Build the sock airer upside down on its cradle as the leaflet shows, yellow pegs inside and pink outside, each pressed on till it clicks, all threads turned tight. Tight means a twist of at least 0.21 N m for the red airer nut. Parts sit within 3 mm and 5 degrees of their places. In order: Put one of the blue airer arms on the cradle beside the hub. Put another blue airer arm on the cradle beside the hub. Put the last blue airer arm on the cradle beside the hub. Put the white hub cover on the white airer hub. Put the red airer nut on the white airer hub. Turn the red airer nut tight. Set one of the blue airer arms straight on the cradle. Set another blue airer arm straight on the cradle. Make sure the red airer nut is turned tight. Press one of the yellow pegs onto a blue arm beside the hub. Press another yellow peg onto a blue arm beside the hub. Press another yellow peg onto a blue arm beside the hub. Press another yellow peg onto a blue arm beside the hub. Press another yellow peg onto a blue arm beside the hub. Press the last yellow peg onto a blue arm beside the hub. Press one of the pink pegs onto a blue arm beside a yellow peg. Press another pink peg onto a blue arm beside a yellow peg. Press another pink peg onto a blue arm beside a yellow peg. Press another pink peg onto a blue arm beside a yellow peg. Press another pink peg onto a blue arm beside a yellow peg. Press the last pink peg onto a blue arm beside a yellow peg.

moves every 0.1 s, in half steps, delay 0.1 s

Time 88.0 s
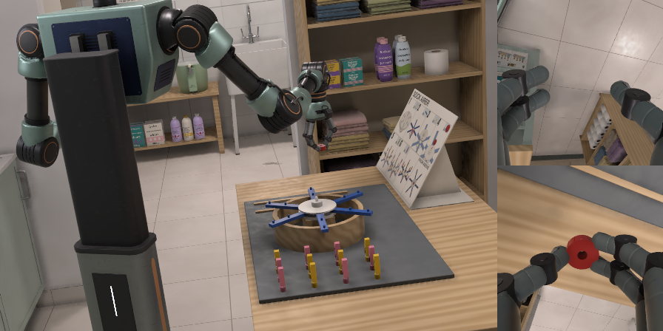C517 R543658787500600500414500449017t500483644i512518646m488515645e513610712 L370655824508597523470480593054t500536645i512465647m488465646e333625743

R436478568500438500500
R451482552500462500500
R467488534500484500500
R484494516
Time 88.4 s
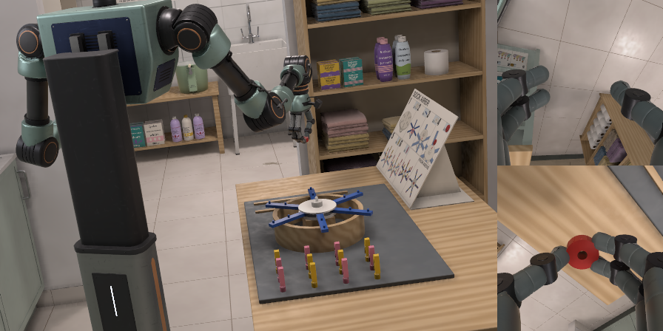C517 R531654800500600500439500421017t500483644i512518646m488515645e503613727 L369655824508597523470480593054t500536645i512465647m488465646e333625743

hold
hold
hold
hold
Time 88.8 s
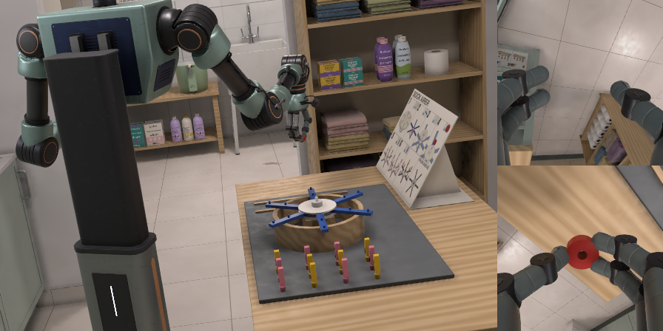C517 R530654801500600500439500421017t500483644i512518646m488515645e501613730 L370655824508597523470480593054t500536645i512465647m488465646e332625743

hold
hold
Rt500527486i500473487
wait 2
B498500498
B489499493
B476497485
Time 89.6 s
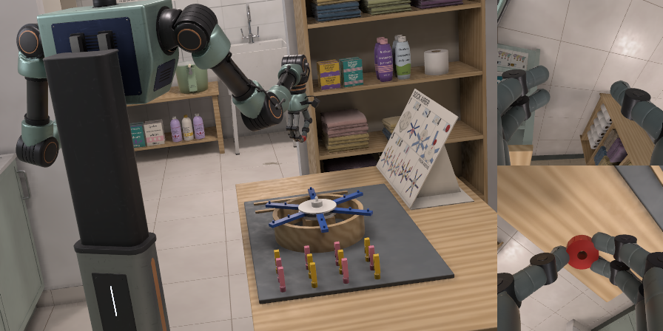C517 R531654801500600500439500421017t500483644i512518646m488515645e501613729 L370655824508597523471480594054t500536645i512465647m488465646e332625743

B462496477
B451495469
B442494463
B436493459
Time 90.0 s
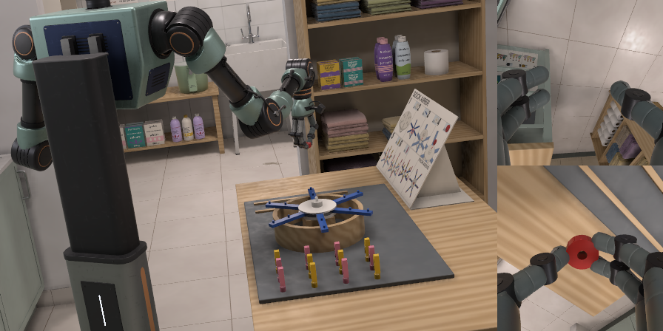C517 R533654776500600500433500425017t500483644i512518646m488515645e499613710 L375655810510597523477480595054t500536645i512465647m488465646e331625733

B432493457
B433494457
B434494457
B439494461
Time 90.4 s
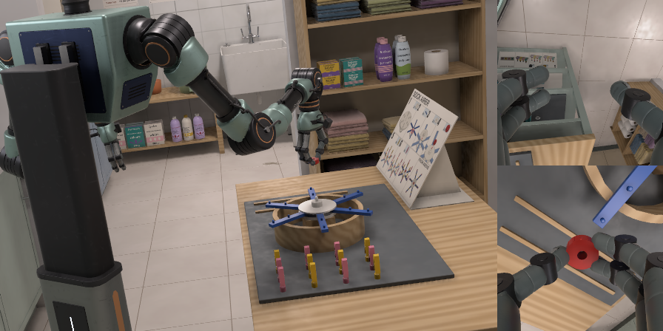C517 R535654732500600500425500434017t500483644i512518646m488515645e493613672 L382655786513597521489480597054t500536645i512465647m488465646e329625715

B446495465
R498498500 B456496472
B467496479
B480497487
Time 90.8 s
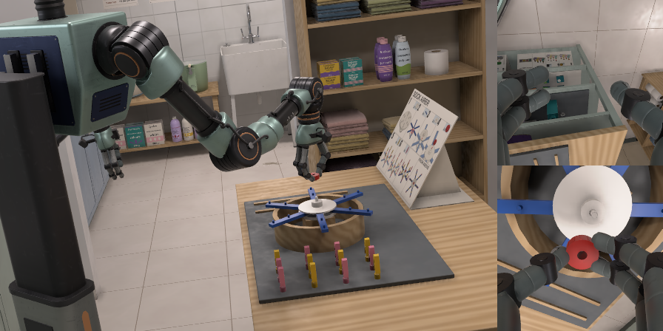C517 R532654701500600500419500441017t500483644i512518646m488515645e484613642 L384654768514597521497480598054t500536645i512465647m488465646e326625701

hold
hold
hold
hold
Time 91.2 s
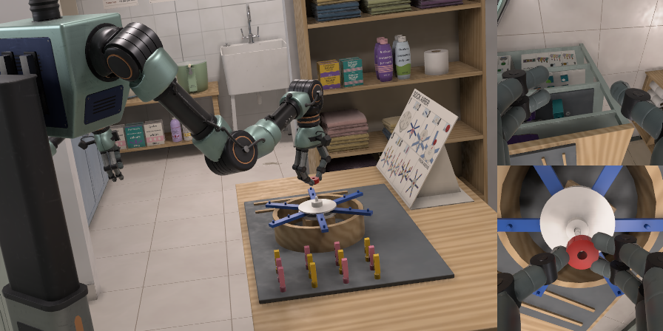C517 R531654694500600500418500443017t500483644i512518646m488515645e481613635 L385655764515597520500480598054t500536645i512465647m488465646e325625698

hold
hold
hold
hold
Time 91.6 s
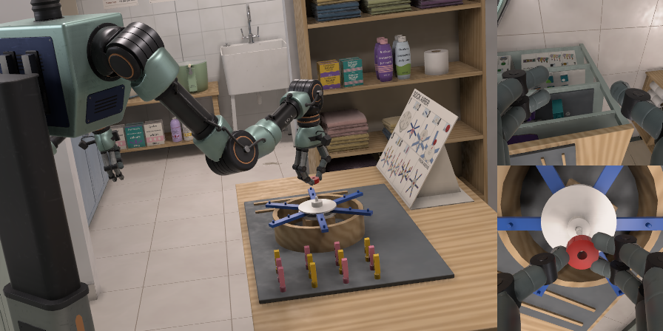C517 R531654694500600500418500443017t500483644i512518646m488515645e482613635 L384655764515597520500480598054t500536645i512465647m488465646e325625698

hold
hold
R501510504
R501520504
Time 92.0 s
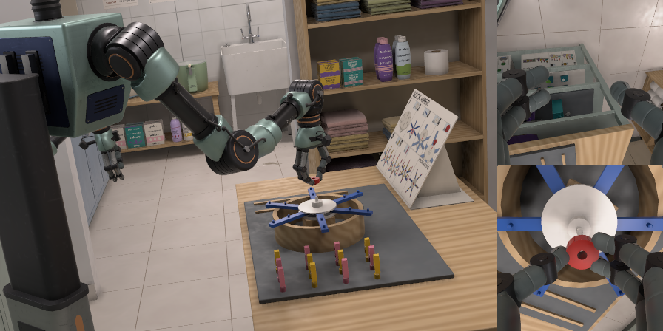C517 R531654695500600500418500443017t500483644i512518646m488515645e482613635 L385655765515597520500480598054t500536645i512465647m488465646e325625698

R502528502
R500528500
R498524500500502500500
R498516500
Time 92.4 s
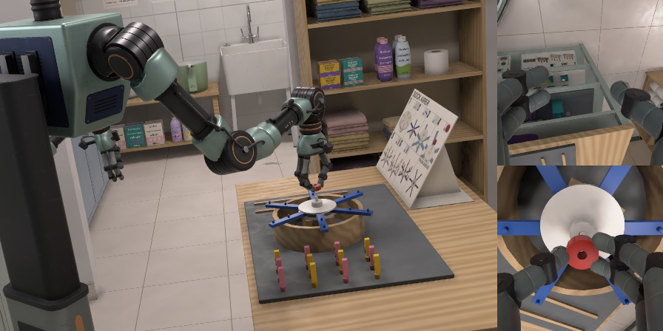C517 R532660696500600500418500443017t500483644i512518646m488515645e481613636 L385655764515597520500480598054t500536645i512465647m488465646e325625698

R498506498
hold
hold
hold
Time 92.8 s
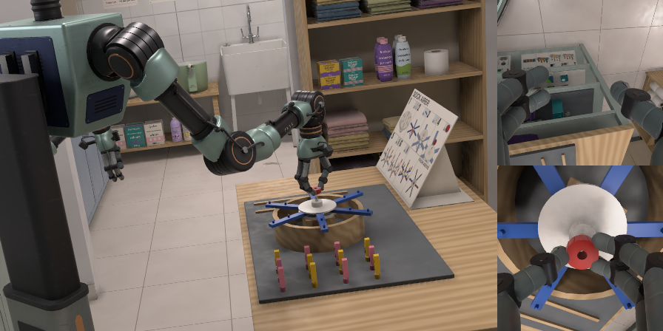C517 R532662696500600500418500443017t500483644i512518646m488515645e480613636 L385655764515597520500480598054t500536645i512465647m488465646e325625698

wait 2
R498502498
R499506496502498498500
R499508496
R499508496
